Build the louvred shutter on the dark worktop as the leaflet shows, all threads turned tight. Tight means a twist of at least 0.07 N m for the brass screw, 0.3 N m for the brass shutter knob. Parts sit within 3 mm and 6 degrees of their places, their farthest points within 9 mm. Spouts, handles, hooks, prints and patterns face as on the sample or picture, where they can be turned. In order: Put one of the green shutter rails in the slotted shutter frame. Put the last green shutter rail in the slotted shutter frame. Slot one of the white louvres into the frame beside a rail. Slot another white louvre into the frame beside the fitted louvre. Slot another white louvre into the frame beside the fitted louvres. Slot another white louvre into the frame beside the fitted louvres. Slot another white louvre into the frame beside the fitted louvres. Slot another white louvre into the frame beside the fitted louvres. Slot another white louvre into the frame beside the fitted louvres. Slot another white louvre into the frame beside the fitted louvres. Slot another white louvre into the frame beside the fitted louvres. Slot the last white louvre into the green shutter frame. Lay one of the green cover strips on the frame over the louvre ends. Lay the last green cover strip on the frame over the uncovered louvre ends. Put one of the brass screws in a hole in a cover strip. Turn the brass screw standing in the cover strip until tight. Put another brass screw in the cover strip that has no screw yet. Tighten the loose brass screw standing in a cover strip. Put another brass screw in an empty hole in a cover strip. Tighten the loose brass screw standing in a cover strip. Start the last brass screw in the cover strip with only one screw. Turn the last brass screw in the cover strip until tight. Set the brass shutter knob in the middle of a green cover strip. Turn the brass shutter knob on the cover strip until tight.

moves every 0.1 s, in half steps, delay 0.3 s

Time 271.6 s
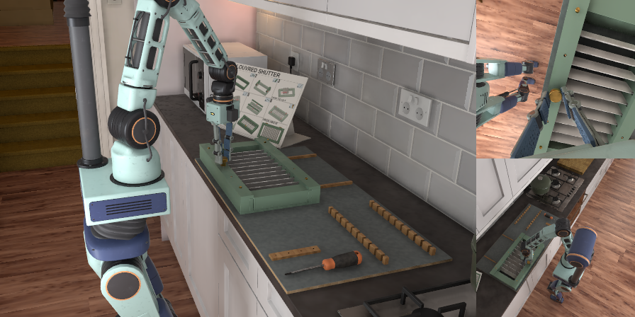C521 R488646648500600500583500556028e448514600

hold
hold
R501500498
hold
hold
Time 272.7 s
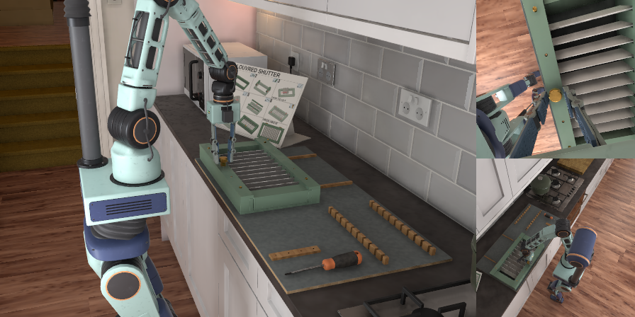C521 R488647648500600500594500535035e449515601

R483500502
R490500484
R503500472
R507500465
R508500466
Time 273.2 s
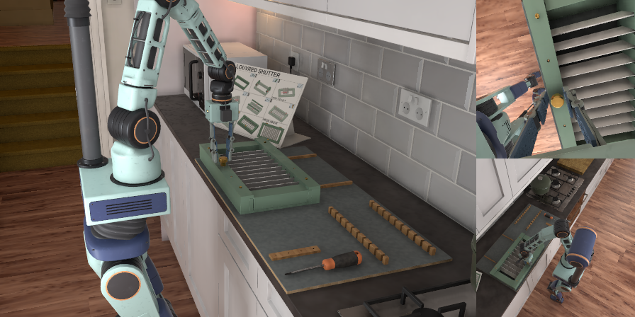C521 R486647650500600501594500535035e448514601

R513500480
R515500497
R510500516
R497500528498500499500
R492500534
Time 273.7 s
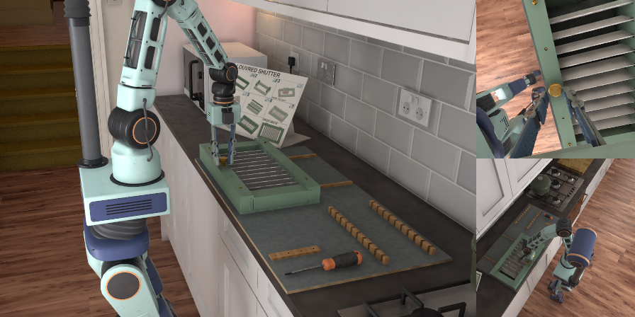C521 R489647644500600501594500535035e448514599

R490500533
R485500520
R483500502
R490500484
R503500472
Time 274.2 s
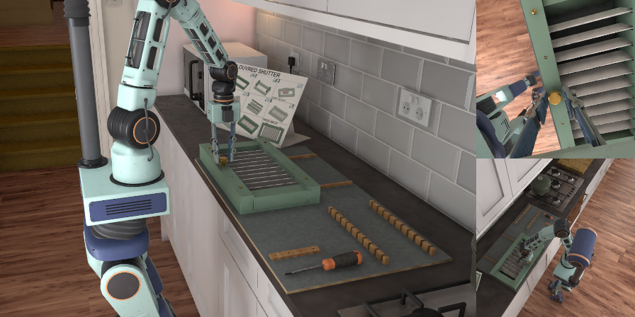C521 R487647651500600499594500535035e449515602

R508500463
R508500466
R512500481
R515500497
R510500516
